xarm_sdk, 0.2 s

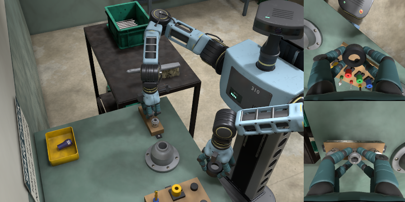R 381 -258 56, 0 0 -100, 20 98 0, 9, tips 19 -12 131, 19 13 131, -19 13 131, -19 -11 131. L 391 136 136, 0 0 -100, -40 92 0, 37, tips 19 26 130, 19 -27 131, -19 -26 131, -19 26 131. Base. Camera 898 502 1025, -41 -59 -70, -82 57 0
right.set_servo_cartesian([380.8, -258.4, 56.4, -180.0, -0.1, 168.2])
right.set_gripper_position(68)
right.move_thumb(18.5, -12.0, 130.6)
right.move_index(18.6, 13.1, 130.8)
right.move_middle(-18.6, 13.3, 130.8)
right.move_ring(-18.6, -11.4, 131.0)
left.set_servo_cartesian([391.3, 135.6, 136.5, -179.8, 0.0, -156.5])
left.set_gripper_position(279)
left.move_thumb(18.6, 26.2, 130.3)
left.move_index(18.6, -26.7, 130.7)
left.move_middle(-18.6, -26.0, 130.7)
left.move_ring(-18.6, 25.7, 130.5)
base.move(0.0, 0.0, 0.0)

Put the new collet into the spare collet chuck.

right.set_servo_cartesian([381.0, -258.4, 59.7, -180.0, -0.1, 168.2])
right.set_gripper_position(0)
right.move_thumb(18.5, -2.7, 127.0)
right.move_index(18.6, -1.9, 123.8)
right.move_middle(-18.6, -1.7, 123.8)
right.move_ring(-18.6, 3.6, 124.0)
left.set_servo_cartesian([391.3, 135.7, 137.0, -179.7, 0.0, -156.5])
left.set_gripper_position(165)
left.move_thumb(17.4, 1.9, 121.2)
left.move_index(21.6, 11.3, 112.7)
left.move_middle(-15.6, 12.0, 110.7)
left.move_ring(-15.6, -11.4, 112.5)
base.move(-0.1, 0.0, 0.0)
